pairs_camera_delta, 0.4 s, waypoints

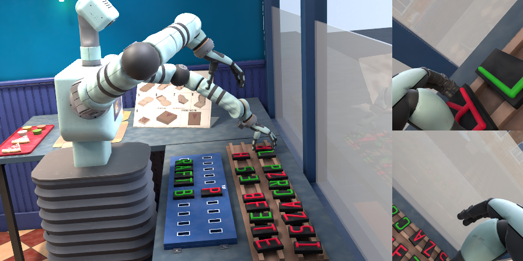R 85 -136 1457, 8 95 30, 100 -8 0, 81, tips 13 -10 103, 18 89 104, 3 90 105. L 289 72 2069, 8 95 30, -100 7 6, 71, tips 13 4 105, 18 -79 105, 3 -80 105. Base. Camera 743, -8 -95 -30

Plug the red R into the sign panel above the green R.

R: position x=+0 y=+0 z=+0 rotation rx=+0.1 ry=+0.0 rz=+0.0 | L: position x=-6 y=-23 z=-9 rotation rx=+0.2 ry=+2.9 rz=+1.0 grip=-18 thumb thumb_x=+2 thumb_y=-45 thumb_z=-2 index index_x=-1 index_y=+28 index_z=-1 middle middle_x=+0 middle_y=+16 middle_z=-2 | base forward=+0 left=+0 turn_left=+0.0
